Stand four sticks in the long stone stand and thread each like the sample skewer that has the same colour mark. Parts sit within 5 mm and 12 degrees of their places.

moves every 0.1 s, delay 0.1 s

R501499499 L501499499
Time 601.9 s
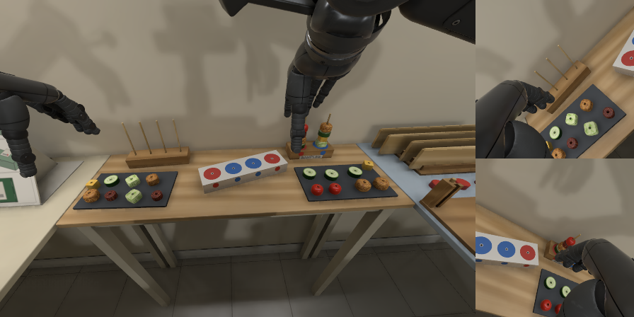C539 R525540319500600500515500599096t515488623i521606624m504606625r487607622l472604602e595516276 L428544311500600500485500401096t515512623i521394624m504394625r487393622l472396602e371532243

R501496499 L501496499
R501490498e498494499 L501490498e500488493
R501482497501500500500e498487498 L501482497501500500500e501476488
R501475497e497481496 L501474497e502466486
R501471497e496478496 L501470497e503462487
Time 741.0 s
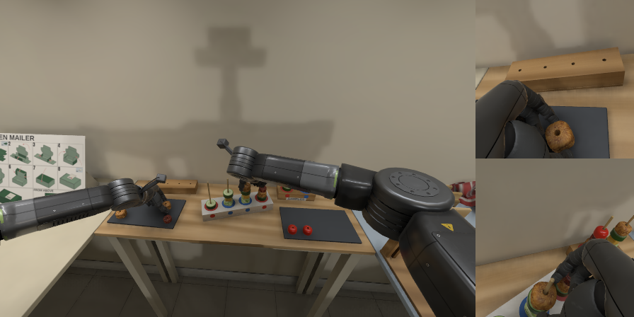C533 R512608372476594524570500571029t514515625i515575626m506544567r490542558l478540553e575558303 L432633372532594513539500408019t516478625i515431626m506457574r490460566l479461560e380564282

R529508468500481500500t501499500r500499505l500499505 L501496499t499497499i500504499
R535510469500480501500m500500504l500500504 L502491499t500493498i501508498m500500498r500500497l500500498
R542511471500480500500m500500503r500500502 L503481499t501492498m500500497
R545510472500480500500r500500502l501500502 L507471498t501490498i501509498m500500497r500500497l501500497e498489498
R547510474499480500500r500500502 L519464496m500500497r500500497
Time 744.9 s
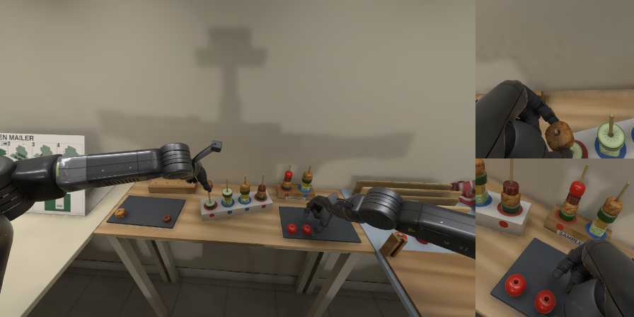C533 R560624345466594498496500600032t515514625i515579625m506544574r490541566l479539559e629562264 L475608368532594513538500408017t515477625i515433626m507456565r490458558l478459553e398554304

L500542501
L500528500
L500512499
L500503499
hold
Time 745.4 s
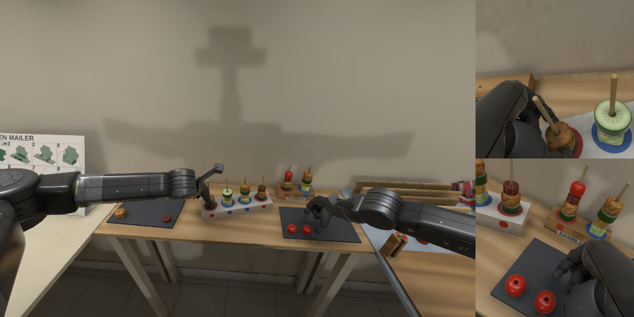C533 R560624345466594498496500600032t515514625i515579625m506544574r490541566l479539559e629562264 L475622369532594513538500408017t515477625i515433626m507456565r490458558l478459553e399560305

L500499499
hold
R500506500t500505500i500495500 Lt500496499i500504499
R501518500 L500499499t501500500i500501500
R501524499500499500500t500505500i500495500 Lt500501500i500499500
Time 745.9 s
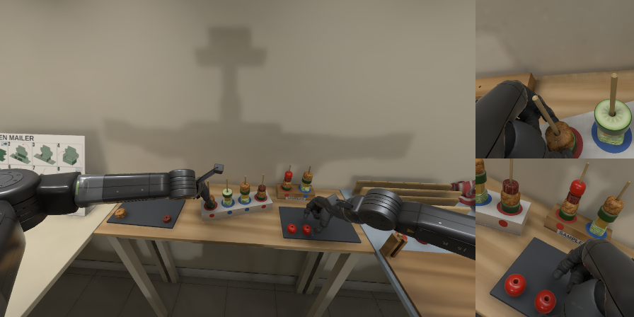C532 R560627346466594498496500600027t515518625i515575626m506544574r490541566l479539559e629563264 L475622369532594513538500408018t515478625i515433626m507456565r490458558l478459553e399560305

R500520499t500505500i500494500 L500498499t500501500i500498500
R500511499t500505500i500494500 L496495497t500502500i500498500
Rt500505500i500494500 L489490493t500503500i500497500
Rt500505500i500494500 L476490489t500507500i501491500m500501504r500500502l500501502
R499498499t500505500i500494500 L461495486t500505500m500500506l501502503
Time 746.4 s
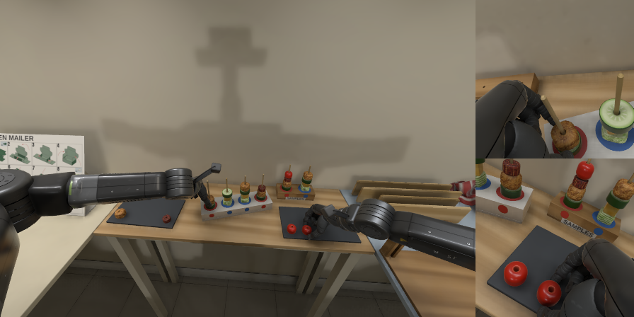C533 R560633345466594498495500600016t515525625i515568626m506544574r490541566l479539559e628566264 L471619367532594513538500408025t515482625i515427626m507456566r490458558l478459553e395559302

R499497499t500501500i500498500 L450501484m500500506r500503504l501502503e464498465
R499494500t500505498i501494498m500500499 L446503484i500499500m499500505r500503504l501502503
R498486501t500508498i501492498m500500497r500500497l500500498 L446503484l500500502
R497474503l501500497 L447503484m500500502r500500502l500500502
R490466511t501509498i501493498m500500497r500500497 L456506487t500499500
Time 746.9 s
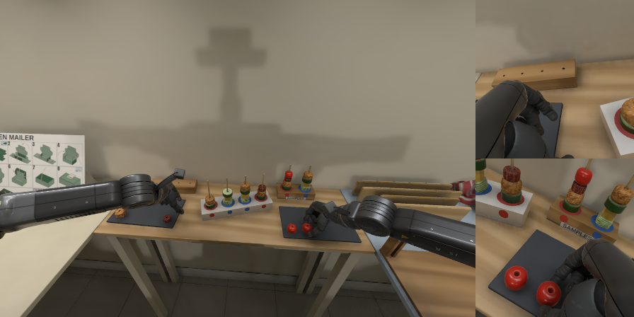C533 R560628346466594498495500600014t515526624i515565626m506544572r490541563l479539558e629564265 L445620359532594513538500408031t515485625i515422626m506456573r490461564l479462557e378560282

R480462523m500500497r500500497l501501497e486482522 L470511491m500500501r500499501l500500502
R472464533i501493498m500500497e477482533 L485511495r500499501
R470465538m500500497r500500497l500500498 L494506499r500499501l500499501
R469468538m500500497r500501497l500500498 Lr500499501
R469465537
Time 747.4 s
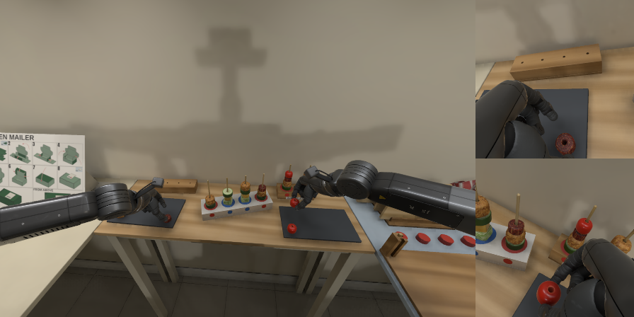C533 R547610361466594498495501600013t515527624i515565625m507544567r490541559l479539554e618556279 L437624357532594513538500408030t515484625i515422626m506456574r490460565l478461559e375561275

R469465536i501492498m500501498l500501499
R469466536
R473470531
R480477524
R488485515
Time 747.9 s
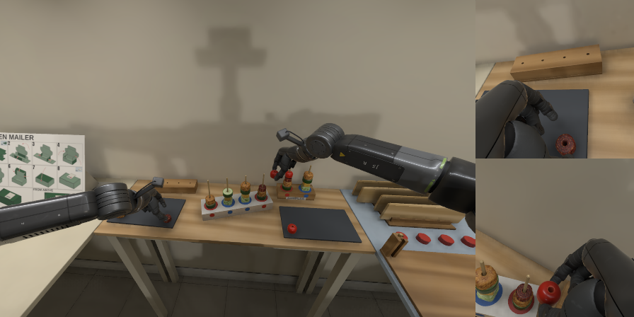C533 R533596378466594497495501600013t515527624i515565625m507545565r490542558l479540553e601551292 L437624357532594513538500408030t515484625i515422626m506456574r490460566l478461559e375561274

R496492506
hold
L501498498
hold
L500499499
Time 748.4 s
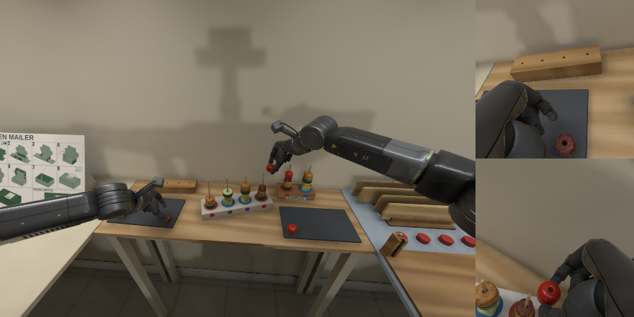C533 R531594380466594498495500600013t515527624i515565625m507545565r490542558l479540553e598550294 L437624357532594513538500408030t515484625i515422626m506456574r490460566l478461559e375561274

hold
R497500498
R491500497
R487500496
R488499496
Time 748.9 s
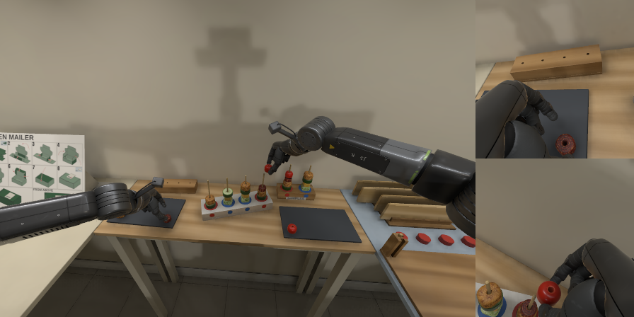C533 R528594379466594498495500600013t515527624i515565625m507545565r490542558l479540553e597550294 L437624357532594513538500408030t515484625i515422626m506456574r490460566l478461559e375561274

R493500497
R497502497
R499505498
R500508499
R501512500
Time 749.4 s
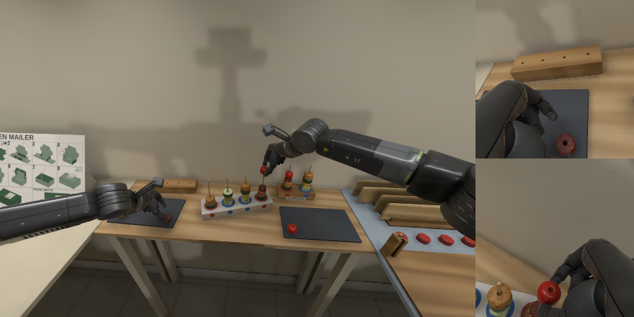C533 R526596379466594498495500600013t515527624i515565625m507545565r490542558l479540553e596551295 L437624357532594513538500408030t515484625i515422626m506456574r490460566l478461559e375561275

R501518500
R500523501
R499527501
R500524501
R501518500
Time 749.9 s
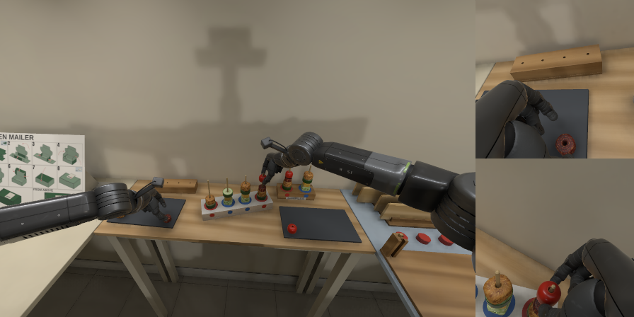C533 R525608379466594498495501600013t515527624i515565625m507545565r490542558l479540553e595556296 L437624357532594513538500408030t515484625i515422626m506456574r490460566l478461559e375561274

R501510500
hold
hold
hold
hold
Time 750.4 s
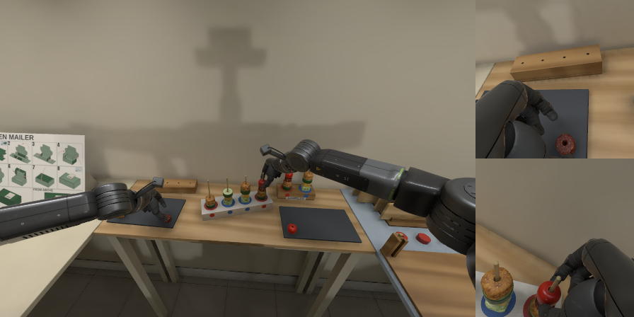C533 R525611380466594498495500600013t515527624i515565625m507545565r490542558l479540553e595558296 L437624357532594513538500408030t515484625i515422626m506456574r490460566l478461559e375561274

hold
R502498499
hold
hold
hold
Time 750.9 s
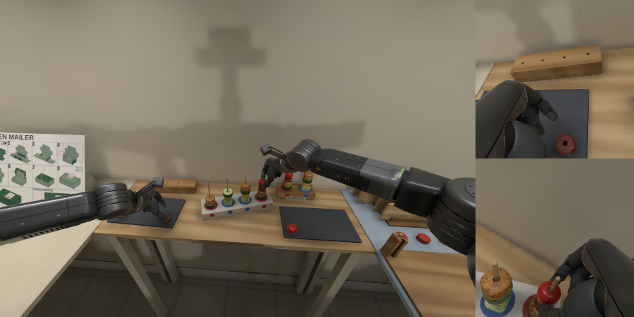C533 R526611380466594498495500600013t515527624i515565625m507545565r490542558l479540553e595558296 L437624357532594513538500408030t515484625i515422626m506456574r490460566l478461559e375561274

Rt501504499i501496499 L501511498t500495500i500506500
Rt499500500i500499500 L501523498
R501498499t500499500i500501500 L501524498t500495500i500506500
R502495499t500499500i500502500 L502515499t500495500i500507500
R506489498501501500500t500498500i500502500 L501507499t499495500i499507500
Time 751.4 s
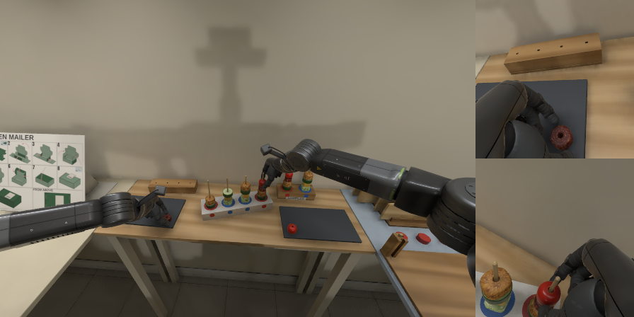C533 R526610380466594498495500600016t515525624i515567625m507545565r490542558l479540553e595558296 L437633356532594513538500408020t516478625i516430626m506456574r490460566l478461559e376563276

R512485495501503500500t500497500i500503500 Lt499495500i499507500
R516492487500508500500t500492500i500508500m500500502r500500502l500500502e514488492 Lt499494499i500507499
R517502479499514500500t500491500i500510500m500499505r500498503l501498503e518489489 L500500498t500494499i501508499
R517509472500518500500m500499507r500497504l501498503e521492487 L500498498i501507498e501497501
R517511468500519500500r500498503l501499503 L501493499t500492498i501510497m500500497r500500497l500500497
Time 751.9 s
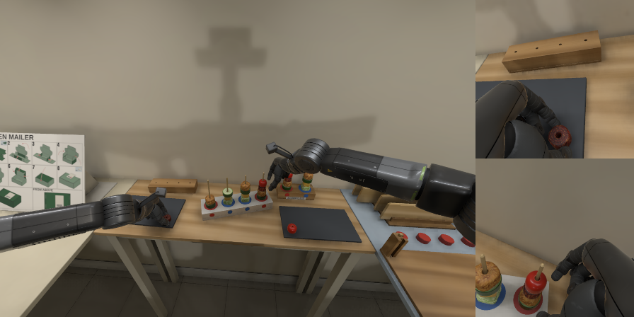C533 R533608373466594504512500599030t515516624i515578626m507544570r490540561l479539556e603553291 L437632356532594513538500408014t515475625i515436626m506456574r490460566l478461559e375563276

R517512466500519500500m500500504r500500502l500500502 L503483499l501500497
R518514464500519500500r500500502 L506473500t500494499i501505499m500500497r500500497
R519513463500519500500r500500502l500500502 L516465503t500495499m500500497r500500497l500499498
R519513464500519501500 L527462506i500504499m500500497
R520514464499519500500r500501501 L535462509500500501500i500504499r499499498
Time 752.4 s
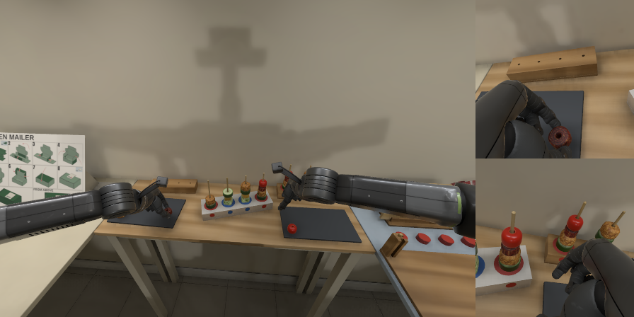C532 R542615357469594516543499590032t515514624i515579626m507544574r490539565l479538559e612555285 L443620358532594513538500408012t515474624i515437626m506456569r490460561l479460555e377560279

R519515466499518500500r500501501l500501501 L538463510e519486530
R514517473499513500500 L539464510e522484530
R509517483499508500500 L538464510e524483529
R504511492500504500500 L538465510
R502505496 L535467509
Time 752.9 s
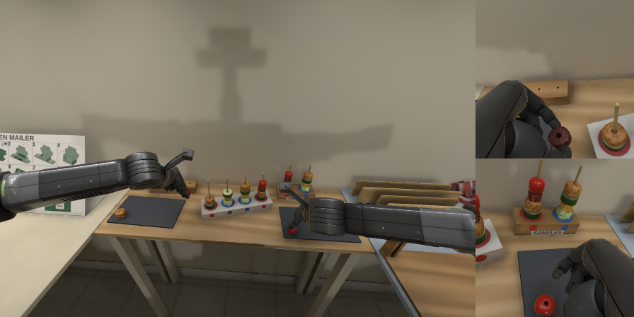C533 R548623346473594521561500579032t515514624i515579626m507544574r490540566l479539560e615559282 L461603364531594513539500408012t515474624i515437626m506456568r490459560l478460555e387553294

L529473506
L520481504
L511490501
L503495500
hold
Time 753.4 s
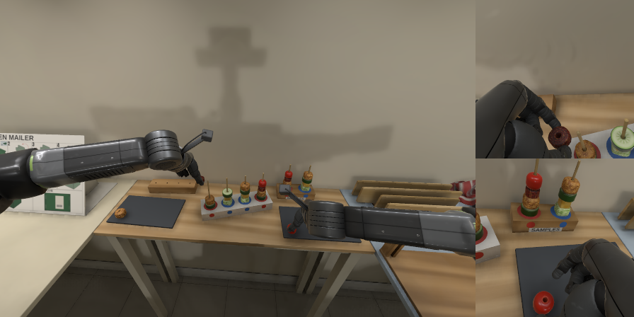C533 R548623346473594521561500579032t515514624i515579626m507544574r490540566l479539560e615559282 L470595366531594513539500408012t515474624i515437626m506456568r490459560l478460555e394549300

hold
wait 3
R500499499
Lt501495499
hold
R500500499
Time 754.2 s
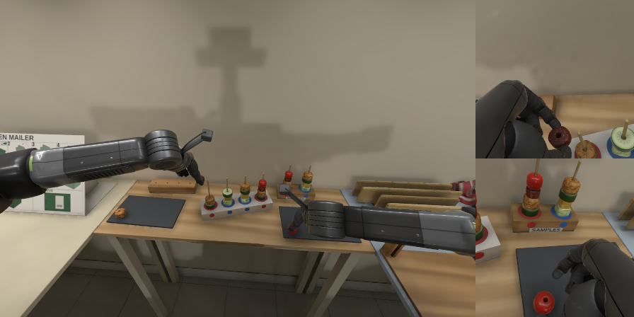C533 R548623346473594521561500579032t515514624i515579626m507544574r490540566l479539560e615559282 L470595366531594513538500408012t516474624i515437626m506456568r490459560l478460555e394549299

hold
hold
L507499502
L513499505
L515499506
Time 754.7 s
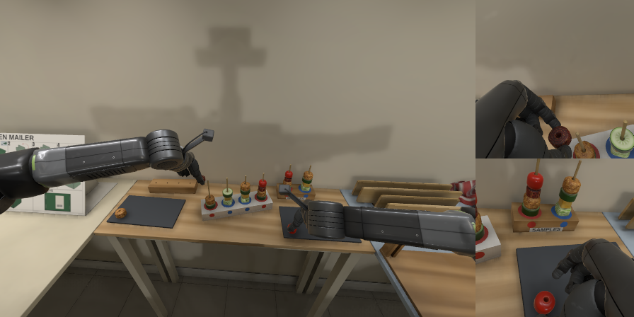C533 R548623346473594521561499579032t515514624i515579626m507544574r490540566l479539560e615559282 L472595367531594513538500408012t516474624i515437626m506456568r490459560l478460555e396549301

L512499505
L508500502
L503503500
L500506499
L500510499e501502501
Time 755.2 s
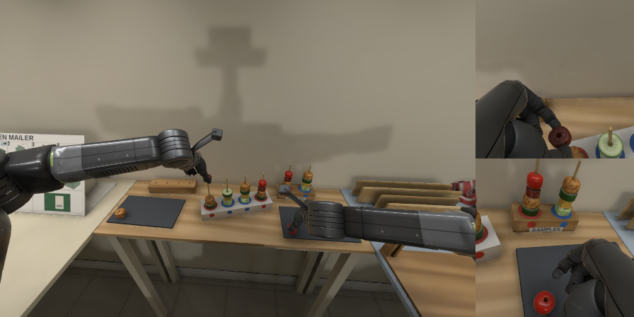C533 R548624346473594521561500579032t515514624i515579626m507544574r490540566l479539560e615559282 L475597369531594513538500408012t516473624i515437626m506456568r490459560l478460555e399549304

L501517499e500504501
L501525499e500510502
L501533499e502516503
L500536499e502516503
L500530499e503512503
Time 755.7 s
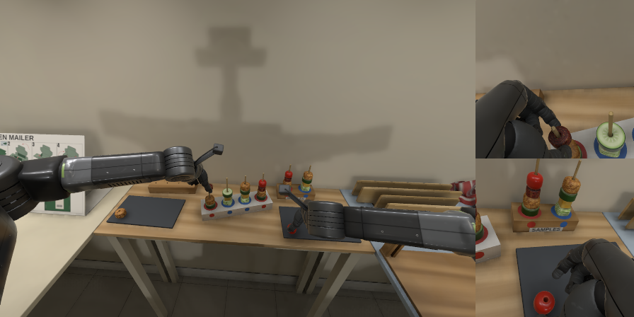C533 R548624346473594521561500579032t515514624i515579626m507544574r490540566l479539560e615559282 L475610369531594513539500408012t516473624i515437626m506456568r490459560l478460555e399555305

L500519499
L500508499
hold
hold
hold
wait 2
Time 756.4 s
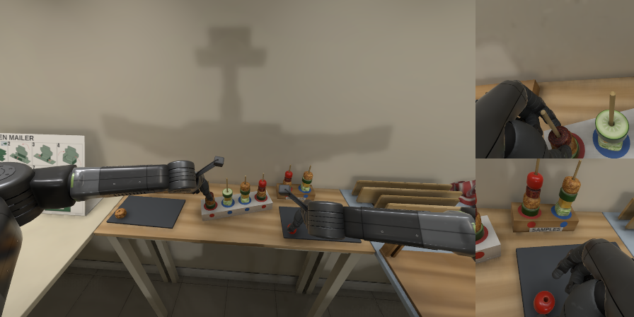C533 R548624346473594521561500579032t515514624i515579626m507544574r490540566l479539560e615560282 L475616369531594513538500408012t516473624i515437626m506456568r490459560l478460555e400557305

L501498499
hold
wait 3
R500511499t501505500i500495500 L500500499t500498500i500502500
R500523499499500500500 Lt500501500i500501500
R500525499t500505500i500495500 L500499499i500499500
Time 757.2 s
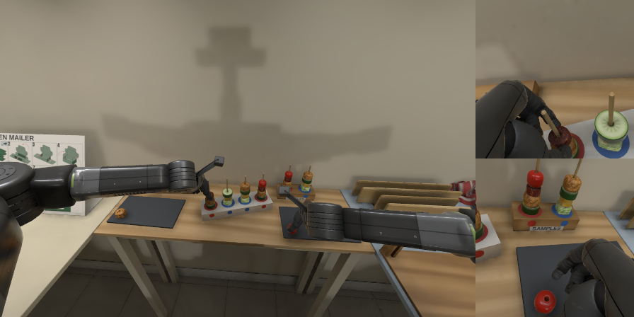C533 R547628346473594521561500579027t515518624i515575626m507544574r490540566l479539560e614562283 L475616369531594513538500408013t516474624i515436626m506456568r490459560l478460555e400557305

R501515500t500504500i500495500 L500495499t500502500i500498500
R501507499t500504500i500495500 L497488497t500502500i500497500
Rt500504500i500494500 L490483495500498500500t500503500i500497500
Rt500504500i500494500 L473488493500493500500t500507500i500490500m500500502r500500502l500500501
Rt500504500i500494500 L457498493500487500500t500512500i500486500m500501503r500501503l501501503
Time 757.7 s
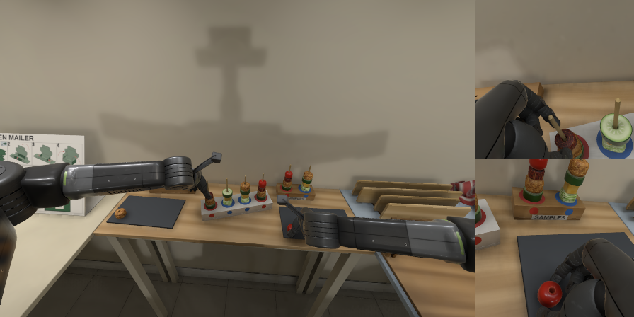C533 R548633346473594521561500579017t515524624i515567626m507544574r490540566l479539560e613564283 L471611368531594514542500409020t515479624i515431626m506456569r490459561l478460555e396555302

R500496499t500501500i500496500 L446504494500484500500t500509500m500501503r500502503e473502476
R499491499t500504499i501495498l500500499 L444506495500483500500t500504500m500500503r500501503l501501503e474502475
R497481500t500507498i501493497m500500497r500500497l501500497 L444506495500482500500m500499503l500500502e476502475
R492472502t500508498 L445506494500482500500e478504475
R477467506t500508499i500493499m500500497r500500497l501500497 L445505494500482500500r500499501e481503476
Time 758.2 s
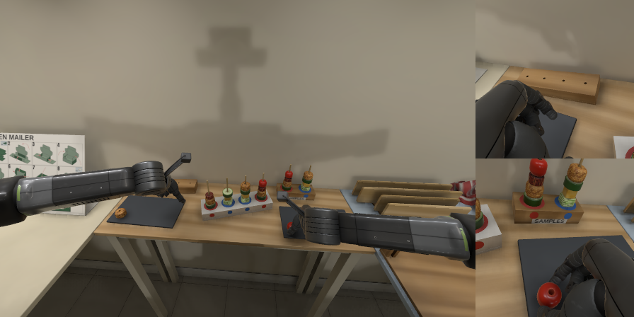C533 R546626346473594521561500579015t515525624i515565625m507544572r490540563l479539557e613561283 L443614365526594523567500425034t515487625i515420626m506456574r490460565l479461559e384557290

R462471510m500500497r500500497l500500498 L446506495500483500500
R452474513t501507499i501493499m500500497r500500497l500500498 L445506495500483500500
R449475515m500500497r500500497l500500498 L444506495500483501500
R450476514 L446505495500483501500
R450476513m500500497r500501498l500501498 L446506494500483500500
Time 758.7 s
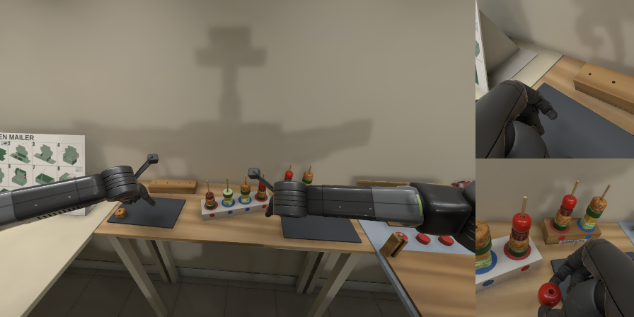C533 R524613353473594520561500579014t515525624i515565626m507544567r490540559l479539554e596555296 L416618363518594529585500448034t515487625i515420626m506456574r490460566l478461560e377559278

R451476513 L447505494500483500500
R451476513501500500500 L451505495500484500500
R450476513r499502499l500501499 L463509496500487501500
R451475513 L478511497500492501500
R452476513e450495506 L491508498
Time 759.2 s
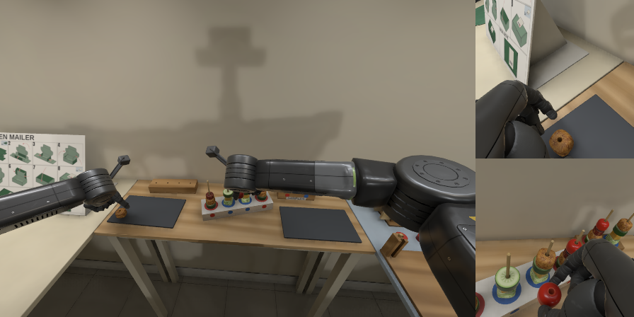C533 R499602360473594521561500579014t515525624i515565626m507544565r490542557l478541552e572551303 L394623362511594532595500469034t515487625i515420626m506456574r490460566l478461560e374561272

R454477513e450501504 L498502499
R464482510e457502502
R474487506 Le499497500
R487491502
hold
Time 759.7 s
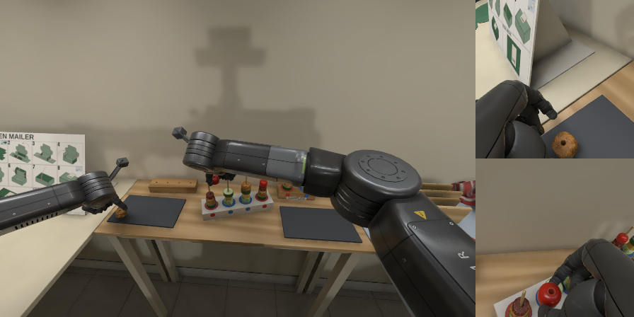C533 R482594364473594521561500579014t515525624i515565626m507544565r490542557l478541552e554550303 L394623362510594533595500470034t515487625i515420626m506456574r490460566l478461560e374560272

L501499498500500500500
L501499499
hold
R497499502
R491499507
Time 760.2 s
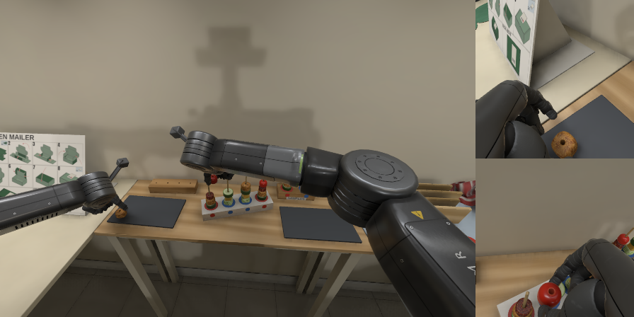C533 R482594365473594521561500579014t515525624i515565626m507544565r490542557l478541552e553550303 L394624362510594533595500470034t515487625i515420626m506456574r490460566l478461560e374560272

R488500509
R490500508
R494500505
R497501502
R500504500
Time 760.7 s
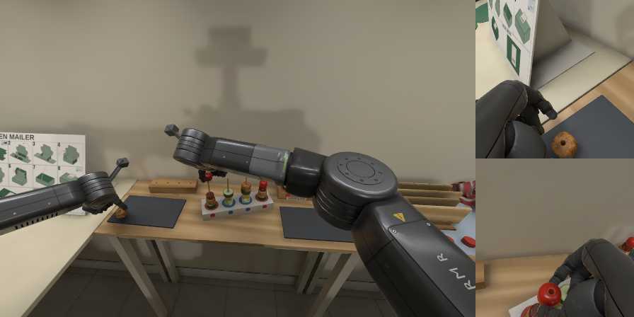C533 R477595369473594521561500579014t515525624i515565626m507544565r490542557l478541552e547551303 L394624362510594533595500470034t515487625i515420626m506456574r490460566l478461560e374560272

R501508499
R501513499
R502518499
R502522499
R502525499
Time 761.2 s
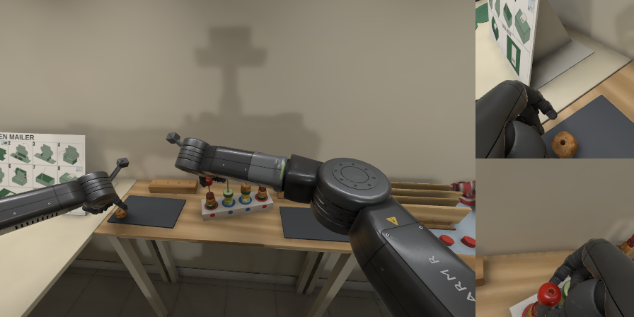C533 R477602369473594521561500579014t515525624i515565626m507544565r490542557l478541552e547555303 L394624362510594533595500470034t515487625i515420626m506456574r490460566l478461560e374560272

R502524499
R501518499e497516500
R501510499e497514500
hold
hold
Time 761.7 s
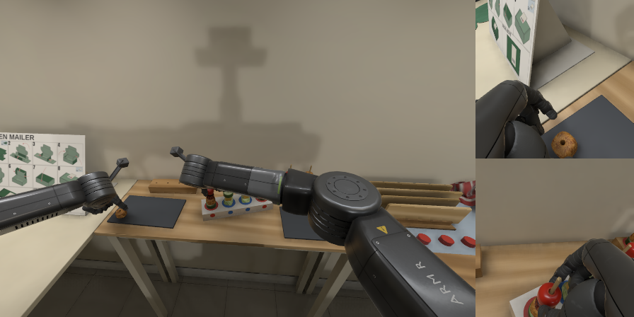C533 R477611369473594521561500579014t515525624i515565626m507544565r490542557l478541552e547561303 L394624362510594532595500470034t515487625i515420626m506456574r490460566l478461560e374560272

hold
hold
hold
hold
R501499498t501504499i500497499 L501511498t500495500i500505500
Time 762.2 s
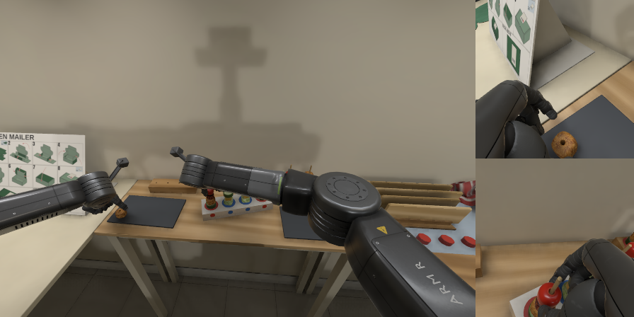C533 R477611369473594521561500579014t515525624i515565626m507544565r490542557l478541552e547561303 L394623362510594533595500470034t515487625i515420626m506456574r490460566l478461560e374560272

R501500498t500501500i500499500 L502522498
R501499499t500499500i500501500 L502525498t500495500i500505500
R502496499t500498500i500501500 L502515499t500496500i500507500
R504489495t500498500i500502500 L501507499t500496500i500507500
R509484488500499500500t500497500i500503500 Lt500496500i500507500
